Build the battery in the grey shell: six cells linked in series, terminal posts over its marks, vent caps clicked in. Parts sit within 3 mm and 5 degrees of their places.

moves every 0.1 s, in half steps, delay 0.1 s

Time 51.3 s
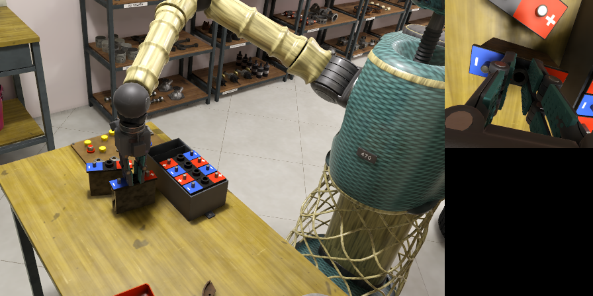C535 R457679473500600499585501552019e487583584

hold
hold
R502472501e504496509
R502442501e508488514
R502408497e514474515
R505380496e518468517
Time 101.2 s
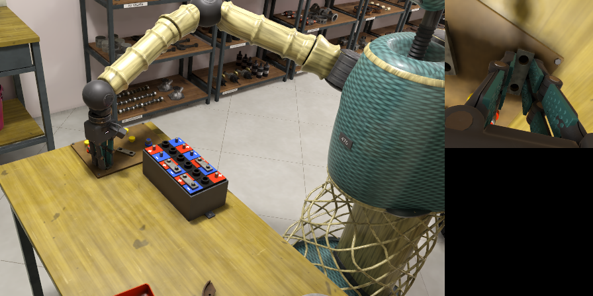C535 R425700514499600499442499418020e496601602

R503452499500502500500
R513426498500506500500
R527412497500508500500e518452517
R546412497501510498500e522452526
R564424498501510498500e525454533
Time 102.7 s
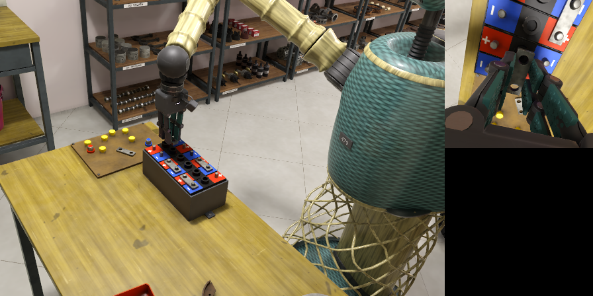C535 R483668511499600499425498434020e513574622

R563518495
R534522497499504497500
R514516499
hold
hold
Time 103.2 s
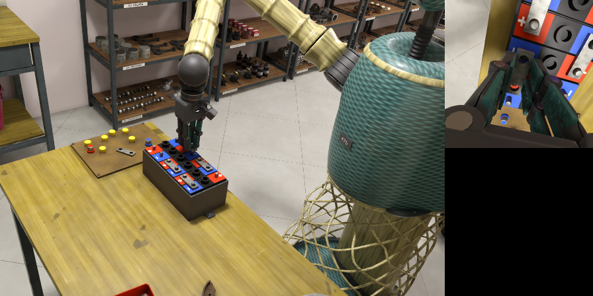C535 R492672510500600499423499437020e513573622

hold
hold
R500504500
R500508500
R501510498
R501508498
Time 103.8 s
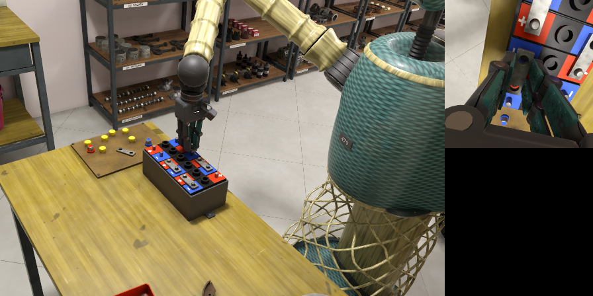C535 R492673510500600499423499437020e513574621

R500508500
R500508500
R501508498
R501508498
R501508498e496508500
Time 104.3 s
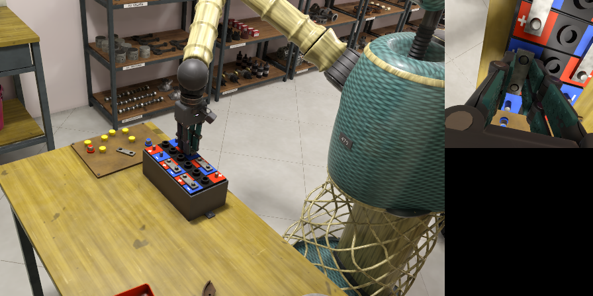C535 R492676510500600499423499437020e512574620

R500508500e496508500
Re497504501
hold
hold
hold
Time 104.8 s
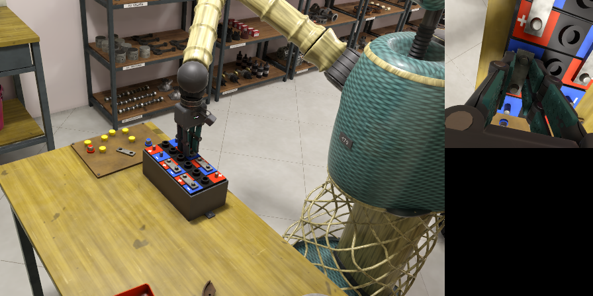C535 R492677510500600499423499437020e511575620

R501502498500500500510
R501502498500500500503
hold
hold
hold
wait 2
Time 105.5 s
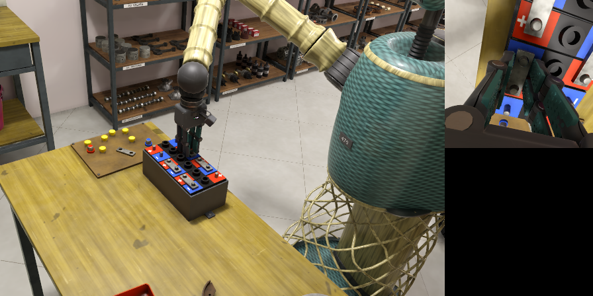C535 R492677510500600499423499437023e511575620

R500468500
R494440503e517482514
R466440515500492500500e514494524
R433462528500482500500e507512527
R411484538500478500500e500522523
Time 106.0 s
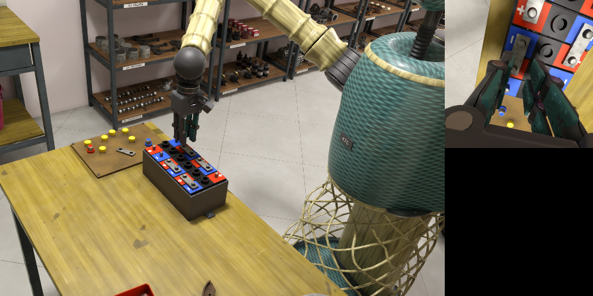C535 R484666513500600499427499432023e514574625

R404500542500478500500e495528520
R405506540502480501500e490528513
R405514540502480501500e489530507
R404526539501478503500e486534504
R409538537499478502500
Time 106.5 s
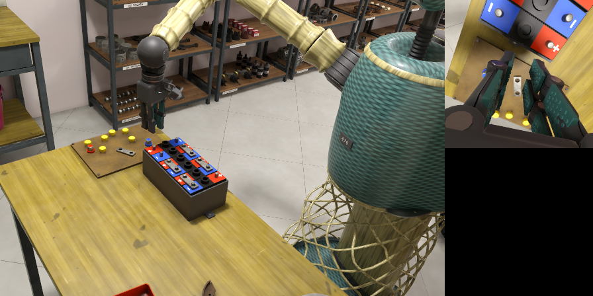C535 R455670526500600499444499417023e512583629

R418554534499478502500
R430570529501478503500
R448582523502478501500e478546490
R466588515502480501500e477552491
R482576508501484503500e483538493
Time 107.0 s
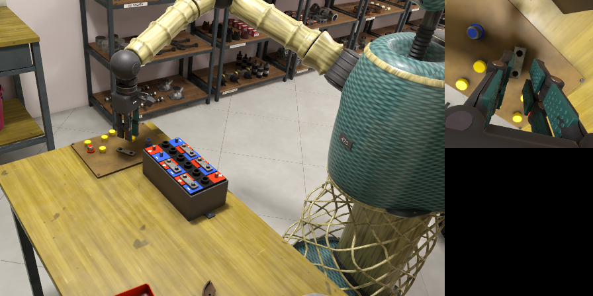C535 R440688532501600499460499408023e506594626

R495554501501490503500
R501526498499494502500
hold
hold
hold
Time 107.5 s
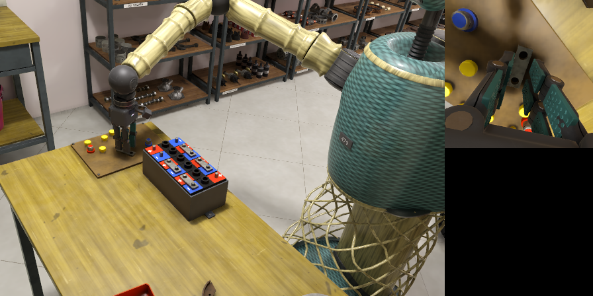C535 R439695533500600499465499406023e505597626

R501510498500500500504
R501520498
R501522498
R501516498
hold
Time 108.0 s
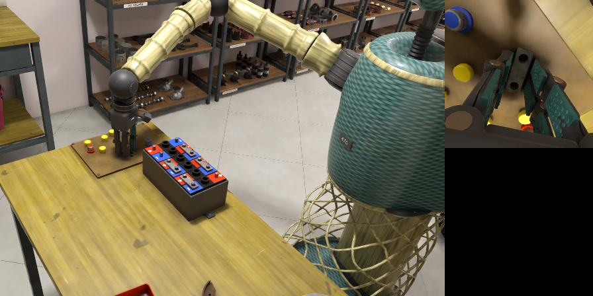C535 R439700532500600499465499406027e504599625

hold
R500500500
hold
hold
hold
R501498498500500500473
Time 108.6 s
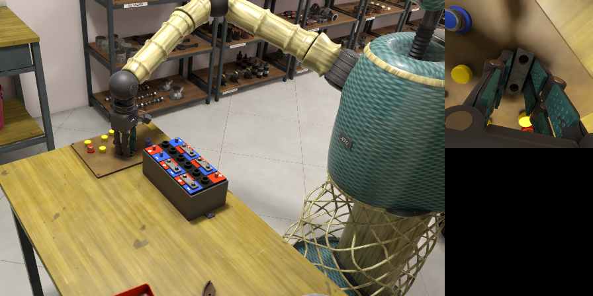C535 R439700532500600499465499406027e504599625

hold
hold
hold
hold
hold
R503478499502502501500
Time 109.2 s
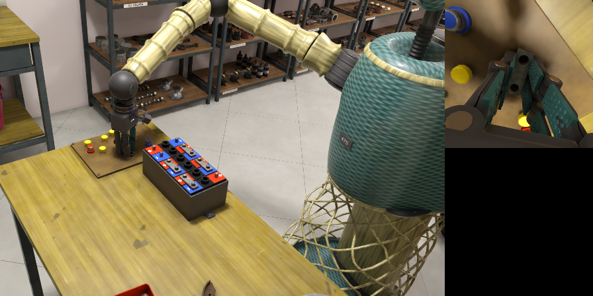C535 R439700532500600499465499406020e504599625

R503454499502506501500e508484507
R506426494500514500500e513474510
R514414487500520500500e515464506
R526412476500524500500e514456499
R538418462500526500500e512454491
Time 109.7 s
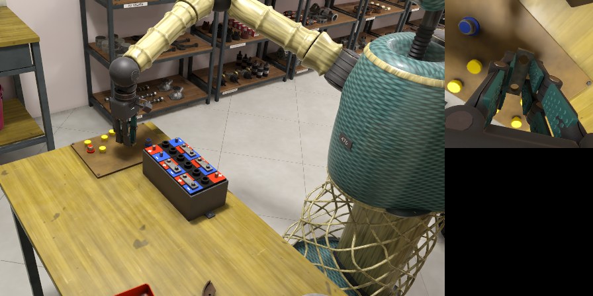C535 R442684531499600499454498411020e507590626

R551432451500526500500e510456483
R561448443501526498500e507460476
R568466438501526498500e503466471
R570480434500524500500e501468466
R570492434500524500500e499472462
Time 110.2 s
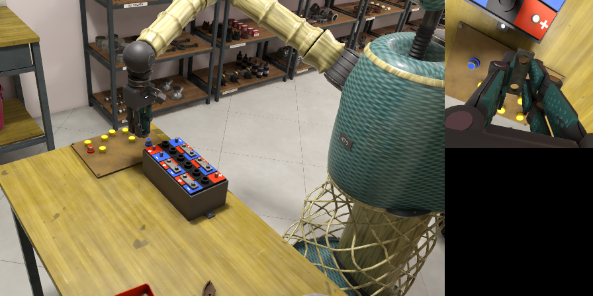C535 R457670516499600499433499425020e509580619

R564502442498522499500e496478463
R544512461498516499500e495488472
R524518479498510499500e496498484
R509512492e497504494
Re498502499
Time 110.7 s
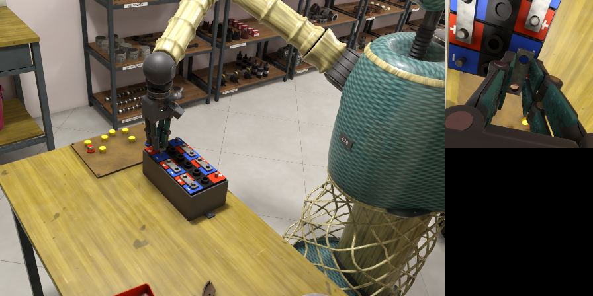C535 R470672505499600499423499436020e508577613

hold
hold
R501500498
R501504498
R500508500
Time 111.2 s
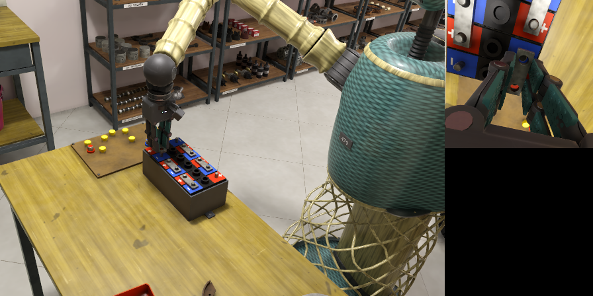C535 R470672505499600499423499436020e508577613

R500508500
R500508500
R500508500
R501508498
R501510498
